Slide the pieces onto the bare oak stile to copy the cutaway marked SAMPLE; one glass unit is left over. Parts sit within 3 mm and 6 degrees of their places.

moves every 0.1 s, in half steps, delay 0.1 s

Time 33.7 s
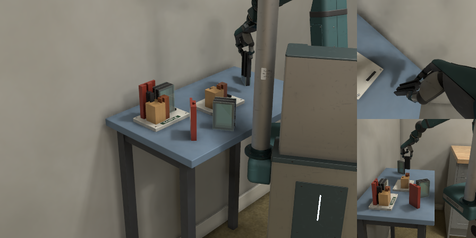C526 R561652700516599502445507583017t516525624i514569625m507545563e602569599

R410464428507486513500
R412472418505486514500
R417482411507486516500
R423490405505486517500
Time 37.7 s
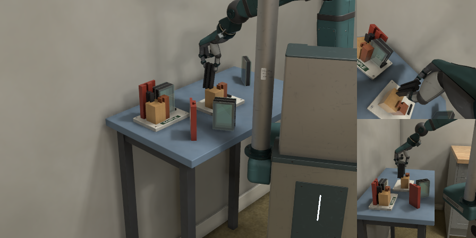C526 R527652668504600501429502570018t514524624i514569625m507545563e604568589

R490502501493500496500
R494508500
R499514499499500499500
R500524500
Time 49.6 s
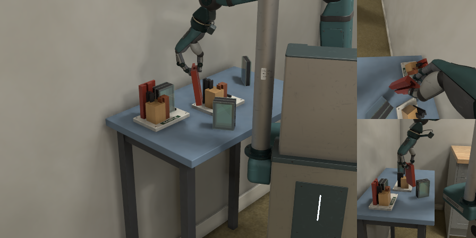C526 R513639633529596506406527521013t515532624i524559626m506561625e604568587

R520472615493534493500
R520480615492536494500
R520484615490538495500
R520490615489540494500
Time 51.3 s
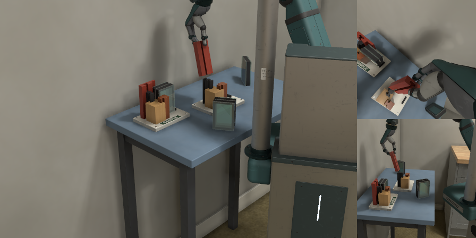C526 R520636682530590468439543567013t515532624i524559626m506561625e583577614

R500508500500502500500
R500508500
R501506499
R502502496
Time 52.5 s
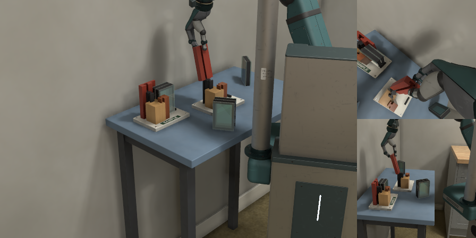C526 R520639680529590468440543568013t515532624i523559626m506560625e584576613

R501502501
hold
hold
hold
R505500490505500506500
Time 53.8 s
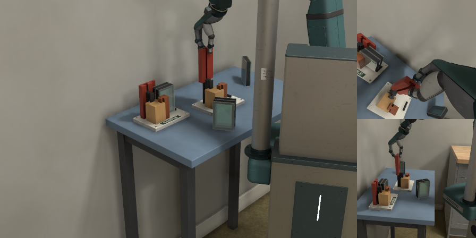C526 R525639674510599487436516575013t515532624i523559626m506560625e598569596

R500514497
R500526500
R499536499
R499542499
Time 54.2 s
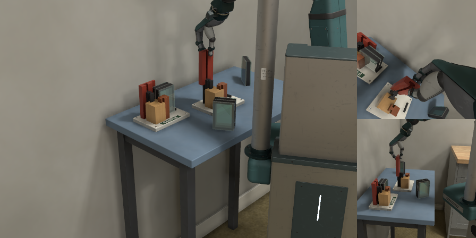C526 R525642674509599489435514575013t515532624i523559626m506560625e599569595

R499544499
R501542499
R500542497
R499542499
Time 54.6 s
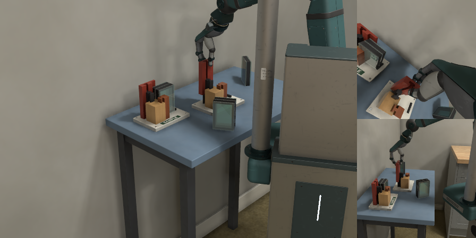C526 R525651674509599489435514575013t515532624i523559626m506560625e598569597

R499540499
R500530497
R500518497
hold
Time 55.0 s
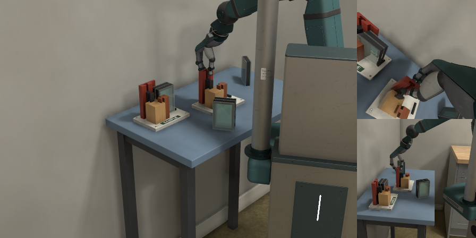C526 R525660674509599489435514575013t515532624i523559626m506560625e596570599

R501502499
hold
hold
R500498500
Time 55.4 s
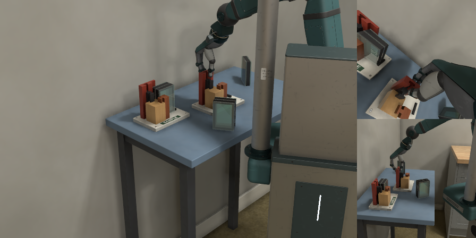C526 R525660674509599489436514575013t515532624i523559626m506560625e596570599

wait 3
R500500500500500500500t503519494i498486494m499493497
R499502499t501508498i499494498m500497499
R499504496t500499500i500501500m500501500
Rt500497500i500503500m500503500
Rt500496500i500505500m500505500
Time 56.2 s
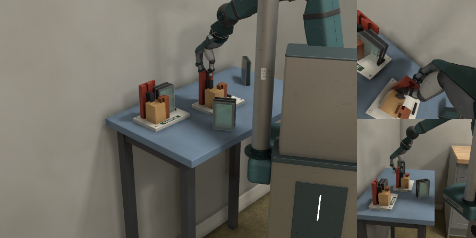C526 R525660674509599489435514575016t515530625i523560626m506561625e596570599

R500502500t500492500i500511500m500509500
Rt500495499i500510499
Rt500497500i500506500m500504501
Ri500501500
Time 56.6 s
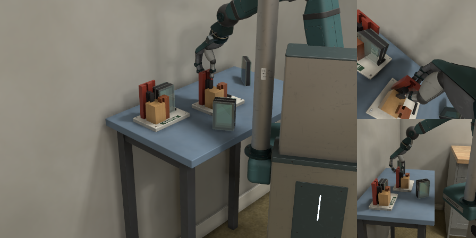C526 R525661674509599489435514575031t515524624i523570625m506570625e596570599

R500494500i500499500m500499500
R500488500t500501500
R500474500
R501458499500498500500t500497500i500503500m500504500
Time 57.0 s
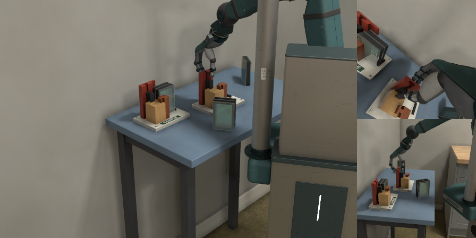C526 R525658674509599489435514575030t515524625i523570625m506569625e596569598

R500452492505480490500t500485500i500515500m500516500
R499454479509454480500t500480500i500520500m500521500
R500462467511440473500
R504470458511436473500m500508500
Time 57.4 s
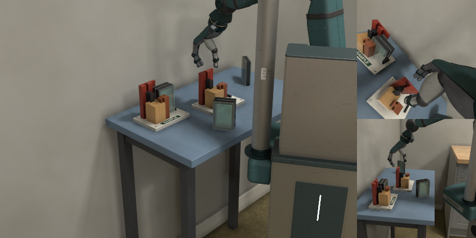C526 R525649671520598497422518560061t515509625i523585626m506586625e598569596

R506478448509436475500
R509484442508436476500
R509490439508436476500
R509494437508436479500
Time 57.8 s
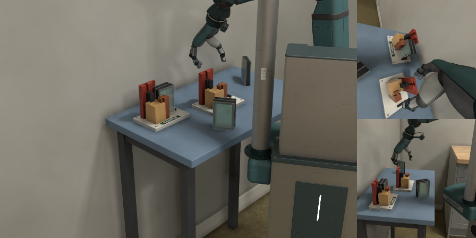C526 R528644660535591521407532515071t515504624i523590625m506590625e602568590

R511496435508436479500
R512500434506436480500
R512504434506434480500
R512506434506434480500
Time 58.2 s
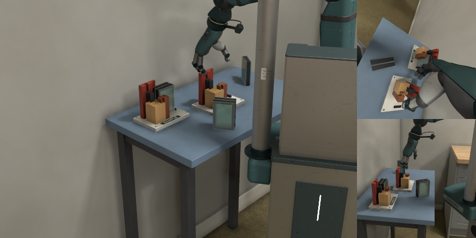C526 R531644649533585540413544479071t515504624i523590625m506590625e607568586

R513510435506434483500
R515514437506434483500
R515520440506432483500
R515524445505434485500
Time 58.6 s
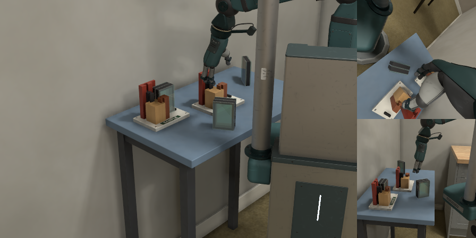C526 R534646637519579558439556444071t515504624i523590625m506590625e613568582

R511526457503442486500
R507526469503452489500
R502522482502468493500
R502518490502482496500
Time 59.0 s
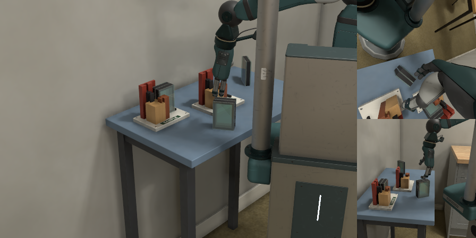C526 R536651629500576565471562427071t515504624i523590625m506590625e617568580

R502512496
hold
R499500499500500500500
hold
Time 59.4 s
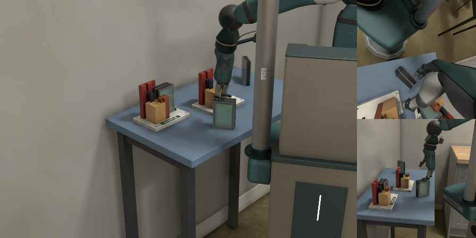C526 R536653629498576565475563426071t515504624i523590625m506590625e617568581

R500500500
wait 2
R500510500
R501522501
R501546501
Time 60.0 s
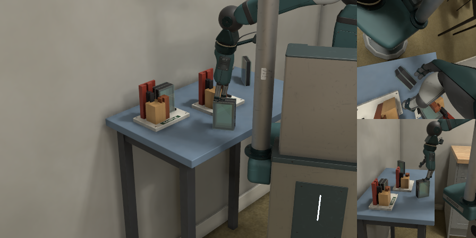C526 R536655629498576565475563426071t515504624i523590625m506590625e616568581

R501568499
R499574499
R499566499
R501546499
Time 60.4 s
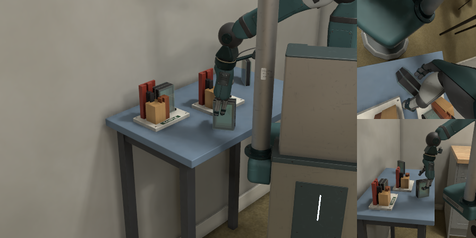C526 R536670629498576565475563426071t515504624i523590625m506590625e610568584

R501526499
R500512497
hold
hold
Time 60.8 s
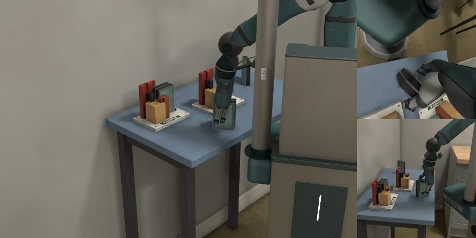C526 R536673629498576565475563426071t515504624i523590625m506590625e608568585

Rt500503500i500496500m500496500
Rt500505500i500495500m500495500
Ri500495500m500495500
Rt500504500i500495500m500495500
Rt500499500i500495500m500495500
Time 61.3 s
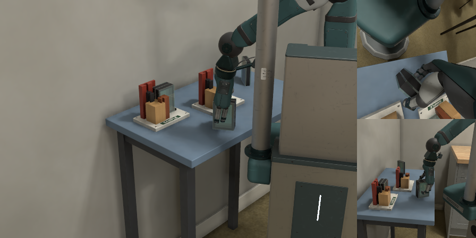C526 R536673629498576565475563426062t515507624i523584625m506585626e608568585

Ri500495500m500495500
Ri501500500m500495500
Rm500495500
Rt500503500i500499500m500499500
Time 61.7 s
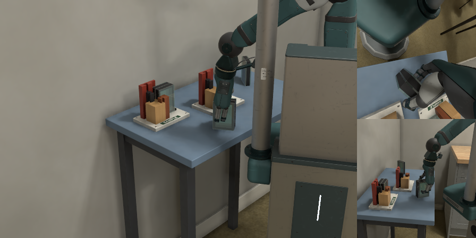C526 R536673628498576565475563426061t515505624i524582625m506580626e608568585

Rt501513500i499494500m500495499
Rt501522498i499489499m500491497
Rt501525498i499488499m500488497
hold
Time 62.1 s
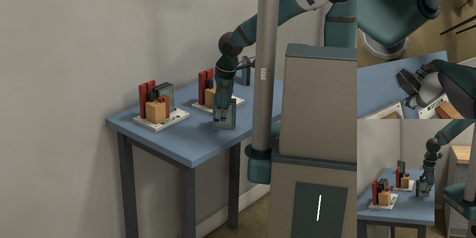C526 R536673628498576565475563426055t515510624i524580625m506579625e609568585

R501498504t501523497i499486498m500485497
R501492504
R503480506
R503468506t501521497i499486498m499486497
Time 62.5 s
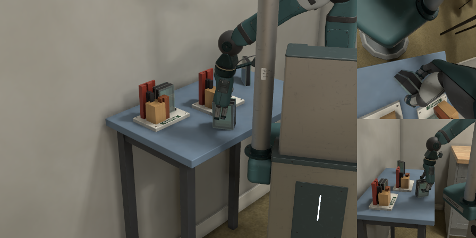C526 R536671628498576565475563426038t516520624i523574625m507573625e610568584

R503454506t500518496i499485497m499486496
R500444503
R501450501t500520495
R501464501i499487498m500488497
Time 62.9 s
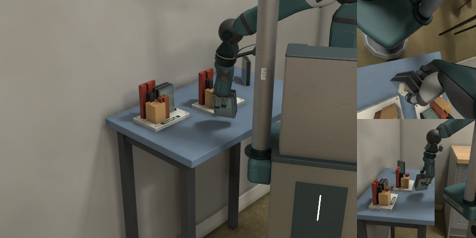C526 R536661628498576565475563426038t515519624i523572625m506571625e615568582

R500480503
R500492503
hold
hold
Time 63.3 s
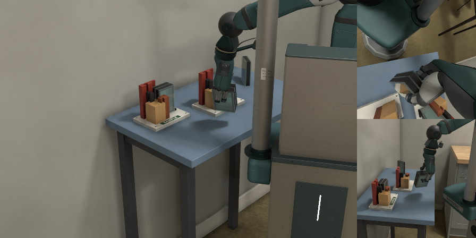C526 R536658629498576565475563426038t515519624i523572626m507571625e616568582

hold
R502484514499512501500
R505468531498528504500
R504458551498544510500
R505454564498558513500
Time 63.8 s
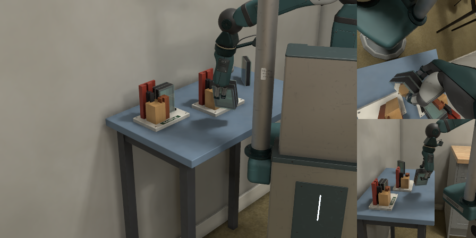C526 R536654633505576564464561430038t515519624i523572626m507571625e615568581

R506456571497564514500
R509460574497566514500
R509466574497566514500
R509472574497566517500
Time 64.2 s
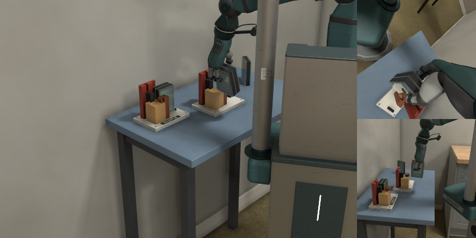C526 R537646647526580555430554454038t515519624i523572626m507571625e611568583

R510476573497566517500
R512480571495566518500
R510484570497566520500
R512486568498566521500
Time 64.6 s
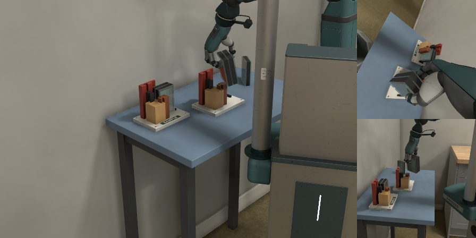C526 R539642659537585538412545487038t515519624i523572626m507571626e607568586

R513490564496566523500
R512494560496566523500
R511500556495564524500
R514504550495562524500
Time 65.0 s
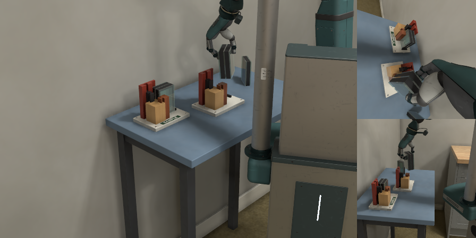C526 R540640671536592515410531531038t515519624i523572626m507571625e604568590

R513506537496554523500
R509508524498542518500
R505510514498526513500
R504510507500514506500
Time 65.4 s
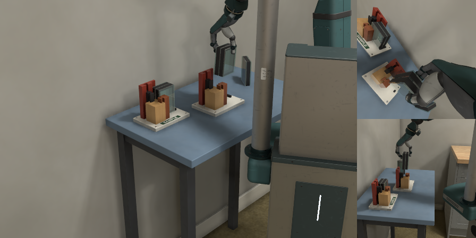C526 R541642679523597498426518565038t515519624i523572626m507571625e603568592

R503506503500506503500
hold
hold
R497502503501502501500
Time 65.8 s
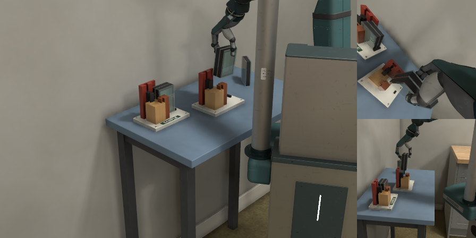C526 R542643679521598497429517568038t515519624i523572626m507571625e603568592

R494506505500506503500
R496508504
R497508503
R494508503501500501500
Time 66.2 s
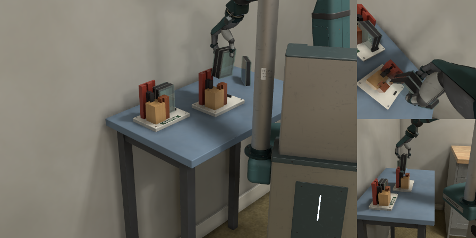C526 R541645680519598496430516570038t514519624i523571626m507571625e602568594

R491508505
R494510505
R497510503t503521496i499488497
R500510500
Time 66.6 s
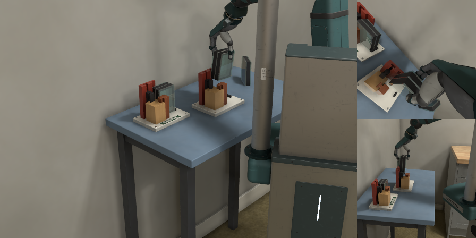C526 R540647681519598497430516570037t514519624i524571626m507571626e601568595

R501510499
R503510497
R503508497
R501504499
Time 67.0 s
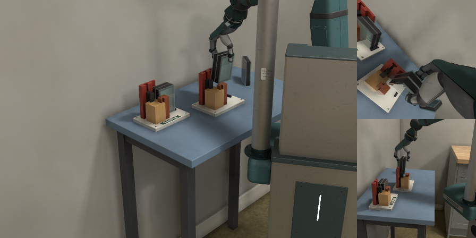C526 R540650681519598497430516570038t515518624i524571626m507570625e601568595

hold
R501500499
hold
hold
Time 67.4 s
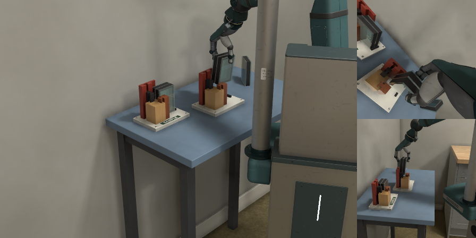C526 R540651681519598497430516570038t515518624i524571626m507570625e601568595

hold
R497500503494500497500
R494502505489500494500
R493504507488500493500
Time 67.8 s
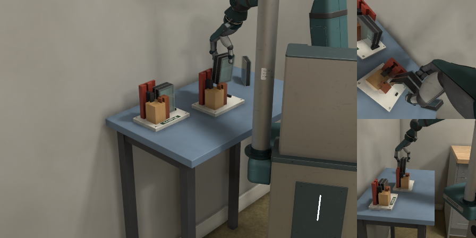C526 R540651681521598493431520569038t515518624i524571626m507570625e599569597

R496506504492498494500
R499514501
R499522499499500499500
R497530497
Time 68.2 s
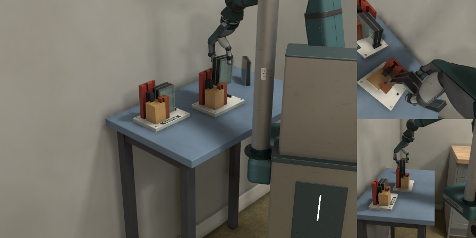C526 R539653682524597490431524568038t515518624i524571626m507570625e598570600

R495534494500500500500
R492536491
R490536490499500501500
R493532493
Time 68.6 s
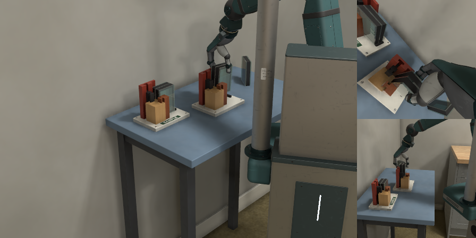C526 R538661681524597489431525568038t515518624i524571626m507570625e596570602

R496528496
R497522497
R497518497
R499510499
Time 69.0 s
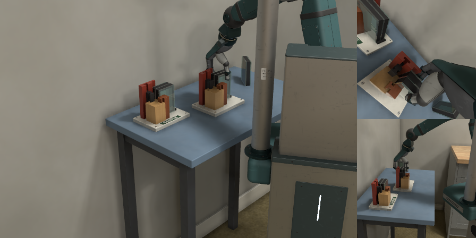C526 R537667680524597489431525568038t515518624i524571626m507570625e594571604

hold
hold
R500498500
hold
hold
